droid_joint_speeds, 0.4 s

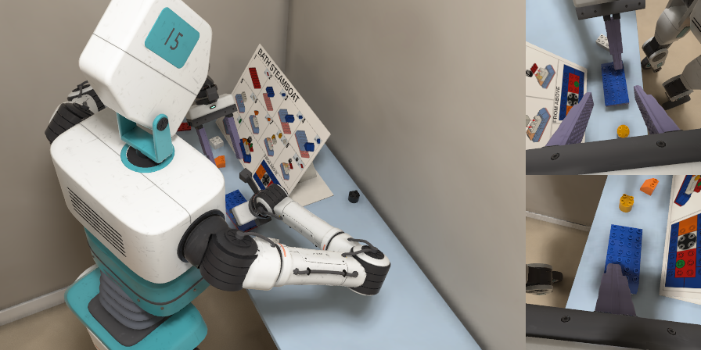R joints 61 32 -96 114 -129 48 14, 364 44 49, 14 54 -83, 97 -25 0, 0. L joints 41 45 -38 103 -89 92 -62, 410 149 155, -15 -54 -83, -97 26 0, 69. Torso joints 387. Base. Camera -416 -739 1433, 50 45 -74, 69 -72 2

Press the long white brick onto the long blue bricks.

[-0.03, -0.01, -0.02, -0.05, 0.00, -0.01, -0.03, 1.00, 0.00, 0.00, 0.00, -0.01, 0.00, 0.00, 0.00, 0.46, -0.001, 0.000, 0.000, 0.000]
